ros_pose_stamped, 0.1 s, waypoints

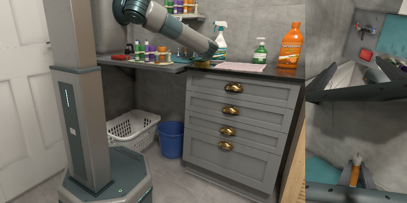R 865 -92 986, 84 49 -24, 51 -86 0, 25. L 497 262 1335, 7 31 -95, 42 -87 -25, 128. Base. Camera -654 -836 1093, 76 55 -35, 58 -81 -1
right_pose: {position: {x: 0.8655, y: -0.0920, z: 0.9864}, orientation: {x: -0.760, y: -0.206, z: -0.595, w: 0.162}}
right_gripper: {position: 0.0248}
left_pose: {position: {x: 0.4973, y: 0.2625, z: 1.3345}, orientation: {x: -0.965, y: -0.208, z: -0.070, w: 0.146}}
left_gripper: {position: 0.1280}
base: {forward: 0.0000, left: 0.0000, turn_left: 0.000}

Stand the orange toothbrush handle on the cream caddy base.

right_pose: {position: {x: 0.8654, y: -0.0917, z: 0.9862}, orientation: {x: -0.761, y: -0.209, z: -0.592, w: 0.163}}
right_gripper: {position: 0.0198}
left_pose: {position: {x: 0.4972, y: 0.2619, z: 1.3347}, orientation: {x: -0.965, y: -0.208, z: -0.070, w: 0.146}}
base: {forward: -0.0006, left: 0.0000, turn_left: -0.001}
